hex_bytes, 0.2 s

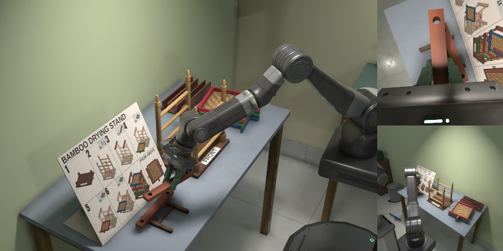R -72 1114 1250, -35 88 -32, -68 0 74, 27. Base. Camera 1253, 0 57 82, 100 1 0

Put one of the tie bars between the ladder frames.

8678E06667238009A4FFF800800800
